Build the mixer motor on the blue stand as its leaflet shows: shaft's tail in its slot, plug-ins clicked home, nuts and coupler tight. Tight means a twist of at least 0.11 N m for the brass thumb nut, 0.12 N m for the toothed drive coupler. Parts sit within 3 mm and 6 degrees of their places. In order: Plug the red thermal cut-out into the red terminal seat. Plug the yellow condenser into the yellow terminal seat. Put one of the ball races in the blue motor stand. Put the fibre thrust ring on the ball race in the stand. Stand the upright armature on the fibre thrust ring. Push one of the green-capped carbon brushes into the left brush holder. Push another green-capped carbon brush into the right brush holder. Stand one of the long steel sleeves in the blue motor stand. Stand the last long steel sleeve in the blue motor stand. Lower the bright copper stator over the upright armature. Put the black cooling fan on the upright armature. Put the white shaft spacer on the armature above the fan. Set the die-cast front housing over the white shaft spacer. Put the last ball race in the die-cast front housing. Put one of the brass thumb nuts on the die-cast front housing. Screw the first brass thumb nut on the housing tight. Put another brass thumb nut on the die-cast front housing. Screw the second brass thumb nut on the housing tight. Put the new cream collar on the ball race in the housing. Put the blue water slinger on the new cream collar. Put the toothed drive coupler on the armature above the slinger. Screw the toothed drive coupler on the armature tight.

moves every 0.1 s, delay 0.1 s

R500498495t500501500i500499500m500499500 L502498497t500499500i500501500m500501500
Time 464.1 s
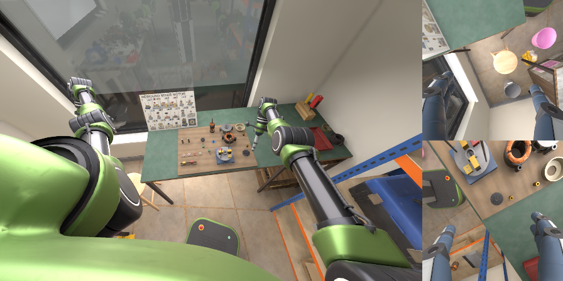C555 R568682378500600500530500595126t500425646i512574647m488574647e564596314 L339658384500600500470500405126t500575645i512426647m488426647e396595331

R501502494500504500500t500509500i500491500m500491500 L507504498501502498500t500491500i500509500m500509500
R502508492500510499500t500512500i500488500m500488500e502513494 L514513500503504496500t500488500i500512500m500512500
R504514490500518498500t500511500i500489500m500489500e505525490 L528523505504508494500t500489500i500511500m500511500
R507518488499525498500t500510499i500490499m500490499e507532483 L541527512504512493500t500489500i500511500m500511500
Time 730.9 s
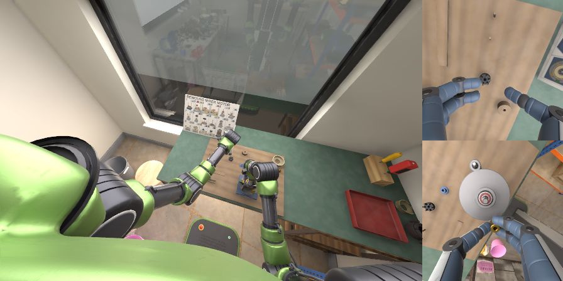C555 R546685314503599490527490404002t500490645i512508646m488511647e553657221 L529710377500600497518503598035t500527630i512474631m488474631e473648292

R498499498500501500500
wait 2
Rt500511495i500495498m500490496
Rt500504498i500498499m500497498
Rt500499500i500501500m500501500
Rt500498500i500502500m500502500
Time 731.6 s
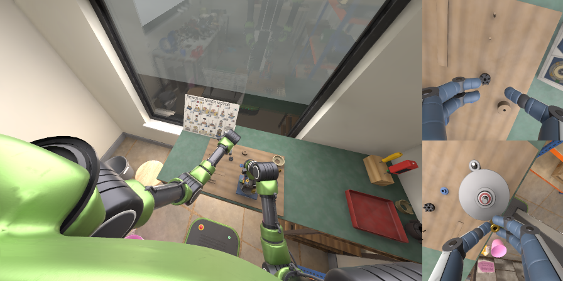C555 R546685314503599490526490404004t500489645i512509646m488512646e553657221 L529710377500600497518503598035t500527630i512474631m488474631e473648293

Rt500497500i500503500m500503500
Rt500496500i500504500m500504500
Rt500495500i500506500m500504500
Ri500507500m500502500
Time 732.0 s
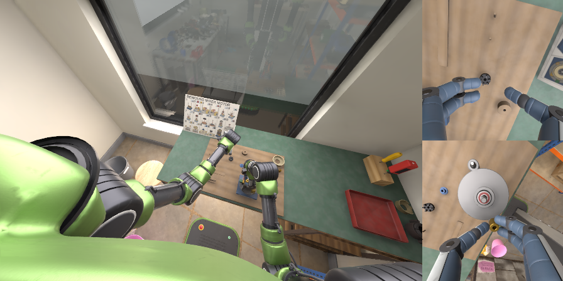C555 R546685314503599490526490404012t500485645i512512646m488515647e553657221 L529710377500600497518503598035t500527630i512474631m488474631e473648293

hold
Ri500502500
R500500499500498500500
R499500498500490500500i500499500
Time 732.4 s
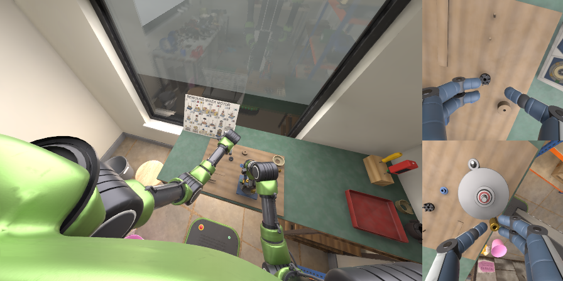C555 R546685314503599490526490404018t500482645i512518646m488517647e554657221 L529710377500600497518503598035t500527630i512474631m488474631e473648293

R498499498500480500500
R498499498500470500500
R498499498500463500500
R499500498500458500500
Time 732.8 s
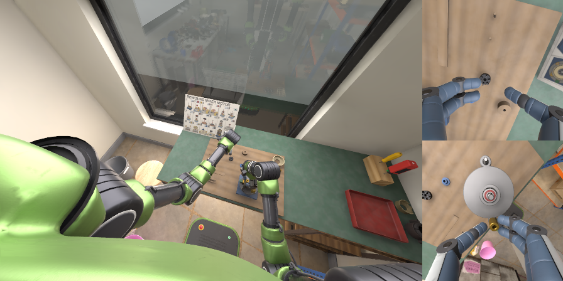C555 R546685314506599491549489413018t500482645i512517646m488517647e553657222 L529710377500600497518503598035t500527630i512474631m488474631e473648293

R499500498500455500500
R499499498500454500500
R499499498500456501500
R499499498499461501500
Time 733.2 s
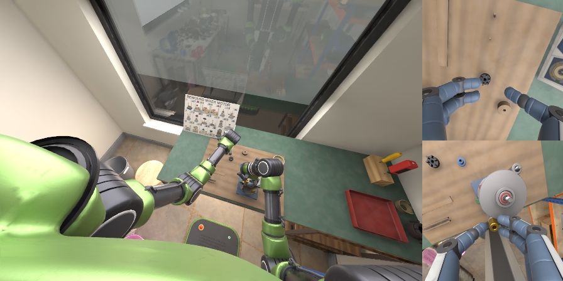C555 R546685313510599495586489450018t500482645i512517646m488517647e553657225 L529710377500600497518503598035t500527630i512474631m488474631e473648293

R499499498499468500500
R499499498500479500500
hold
hold
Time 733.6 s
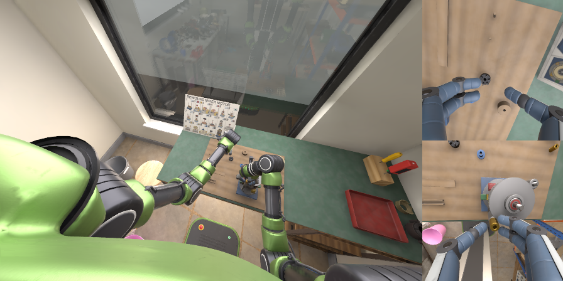C555 R545685313511599499598489483018t500482645i512517646m488517647e553657229 L529710377500600497518503598035t500527630i512474631m488474631e473648293

hold
hold
Rt500504500i500496500m500495500
hold
Rt500504500i500496500m500495500
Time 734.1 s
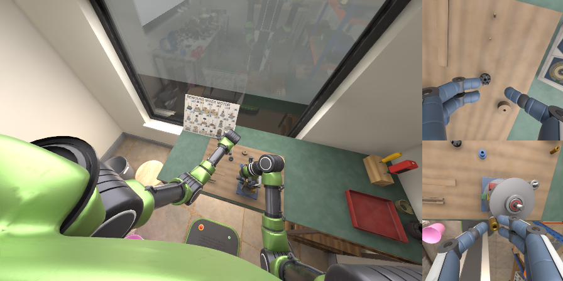C555 R546685313511599499598489485014t500484645i512515646m488515647e553657230 L529710377500600497518503598035t500527630i512474631m488474631e473648293

Rt500504500i500496500m500495500
Rt500504500i500501500m500495500
Rt500499500m500495500
Rt500499500m500494500
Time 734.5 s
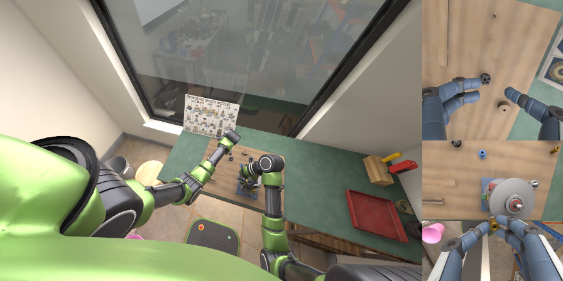C555 R546685313511599499598489484008t500487646i512515647m488509647e553657230 L529710377500600497518503598035t500527630i512474631m488474631e473648293

Rt500504498i500496499m500497498
Rt500511496i500491497m500494496
hold
Rt500508497i500494498m500495498
Rt500509497i500493498m500495498
R500499500500505500500t500510496i500491497m500493497
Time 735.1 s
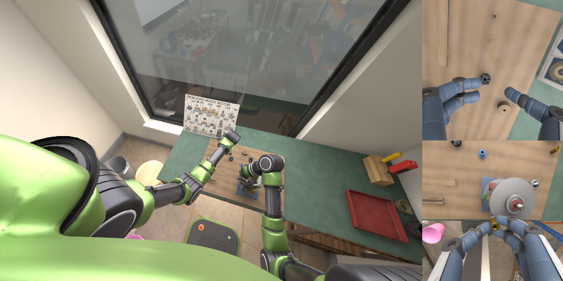C555 R546685313511599499598489484004t500489645i512514646m488507646e553657229 L529710377500600497518503598035t500527630i512474631m488474631e473648293

R500499500500514500500
R500499501500525500500
R500500501500534500500t500511495i500490497m500492497
R500500501500541500500t500513494i500490496m500491496
